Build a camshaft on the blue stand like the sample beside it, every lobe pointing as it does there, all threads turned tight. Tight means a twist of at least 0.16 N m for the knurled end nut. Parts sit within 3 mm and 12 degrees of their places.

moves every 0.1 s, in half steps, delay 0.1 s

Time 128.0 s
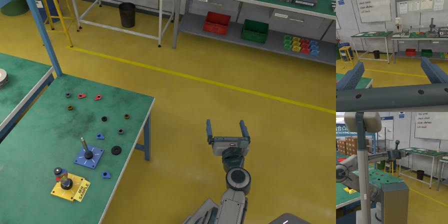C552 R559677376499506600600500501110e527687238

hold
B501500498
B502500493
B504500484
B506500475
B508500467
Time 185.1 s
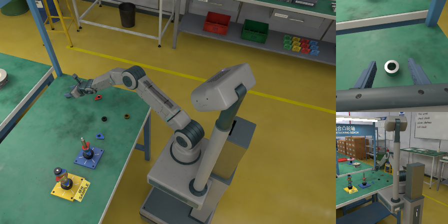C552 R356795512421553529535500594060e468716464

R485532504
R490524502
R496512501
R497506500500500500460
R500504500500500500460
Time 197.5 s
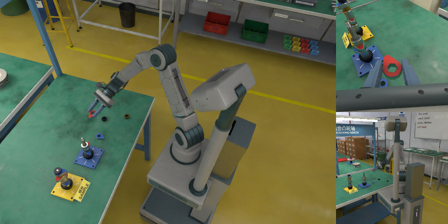C552 R412763441441554439428500569036e503670453

R514462399499490501500
R514466408500490500500
R512470419500492500500
R509474433500492500500
R506480450
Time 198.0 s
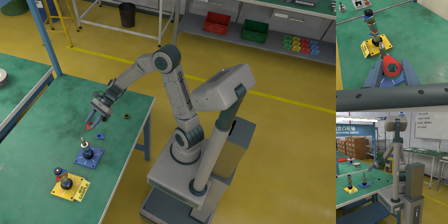C552 R415755419446553435423500563036e507663441

R507486465499496499500
R504492479
hold
hold
hold
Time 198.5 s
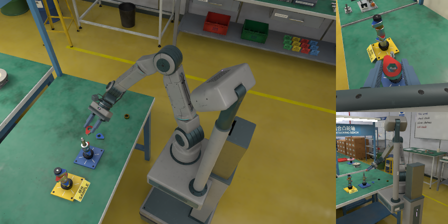C552 R416754414448553433422500562036e508662438

hold
R487500485
R474500466e487506504
R465500455
R465502458
R475510468
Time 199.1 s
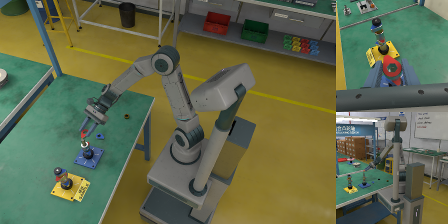C552 R410754406448553433422500562036e504663438

R486520480
R493526493
R499528499
R500530500
R501532499
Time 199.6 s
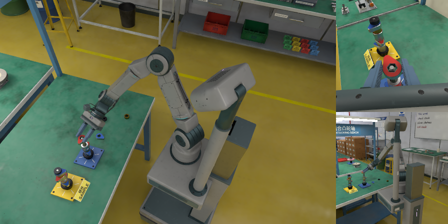C552 R408760404447553433422500562036e499667442

R503538500
R501544501
R501538501
R501528501
hold
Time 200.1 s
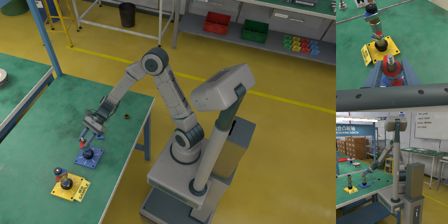C552 R408770403447553433422500562036e494672447

R501504501
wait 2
R501498501500500500521
R504496504
R517490520
R530486538
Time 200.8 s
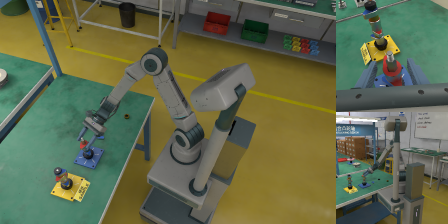C552 R408770404448553433422500562057e495671447

R545480560500502500500
R558480576500506500500
R563494587501514499500
R565514591503520497500
R562532594503526497500
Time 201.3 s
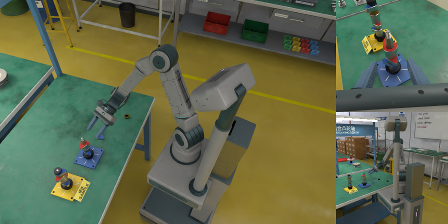C552 R422767422443554438426500567057e507666447

R559540594503532497500
R559544594503534497500
R561546592504534496500
R559546591503532494500
R559546591503532494500
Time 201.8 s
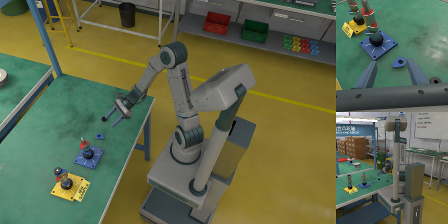C552 R437778446430557457448500585057e515667454

R559544591501532496500e530518541
R556542588501532496500e530518541
R551538577501528496500e526518534
R542532563501524496500e519514527
R532524548503518497500
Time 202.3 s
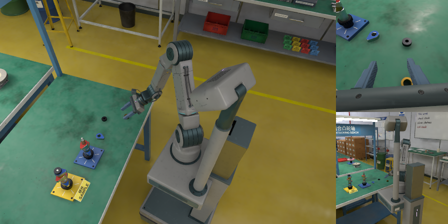C552 R450787466423560476470500596057e521671462

R523516536501512499500
R512508520
R504502507500504500500
hold
hold
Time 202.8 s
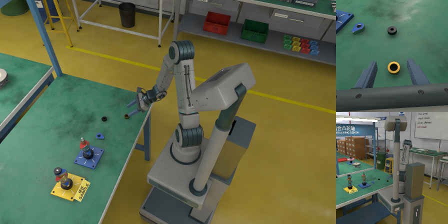C552 R456791474422561484480500598057e523673466

R491518497
R483536497
R477548497
R480546497
R484538496
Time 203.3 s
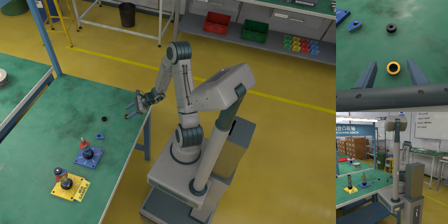C552 R452798474422560484480500598057e519680472

R489526497
R494516500
R500508500500500500460
R500504500500500500460
R500502500500500500460
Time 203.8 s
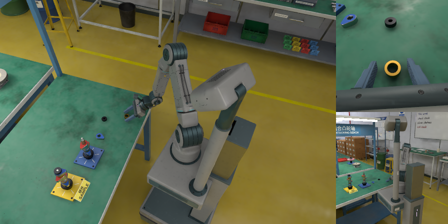C552 R450803473422560484480500598032e517684475

R500502500500500500490
R500502500499500499490
R500502500499500499490
hold
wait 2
R500480500
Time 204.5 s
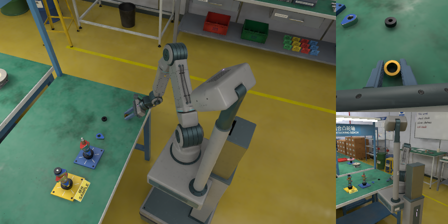C552 R450803473422560484480500598030e517684475

R499458499
R493432487501498499500
R485420475500496500500
R474422452500494500500
R465432433500492500500
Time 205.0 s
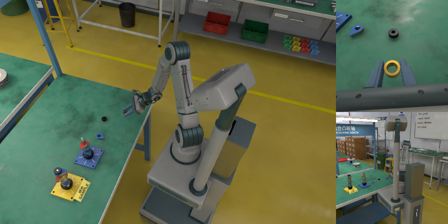C552 R448789470423561483479500598030e519670461

R458442420500490500500
R455448414501490501500
R453450410499490501500
R453452410499490501500
R455452412500490500500e502476441
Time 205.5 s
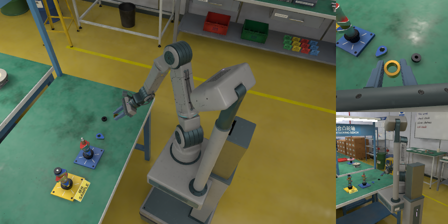C552 R437775449424561477471500596030e517661443

R454452413500490500500
R454450413500490500500
R454452413500490500500
R455454414500490500500
R458456420499492501500
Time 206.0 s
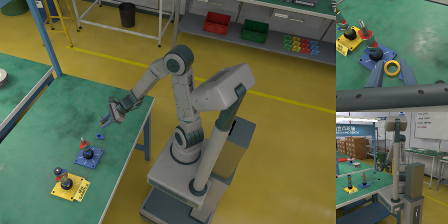C552 R425763426427561470463500593030e518656429

R462460430499492501500
R469466442500494500500
R478474456500494500500
R484482468
R490490485
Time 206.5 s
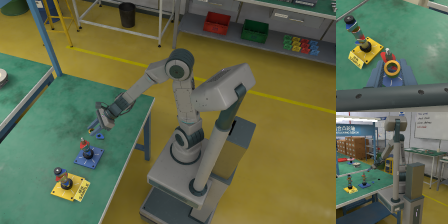C552 R417755410429561466457500590030e518654423

hold
hold
hold
hold
R480500489
R462502479
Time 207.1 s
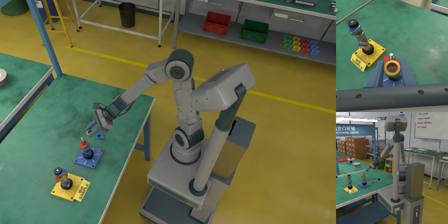C552 R416754409429561466457500590030e517655423

R454510475
R462516479
R477526489
R490536496
R500542500
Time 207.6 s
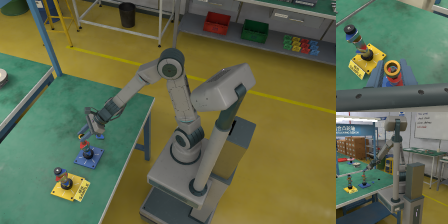C552 R407758404429561466457500590030e508659429

R503542500
R503536500
R503530500
R503516500
hold
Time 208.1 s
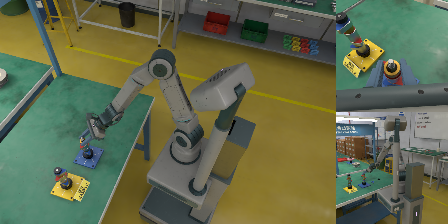C552 R407767404428561466457500590030e501662430

hold
R503498500500498500533
R506496503e507498507
R520492511500500500500e520492505
R536488518
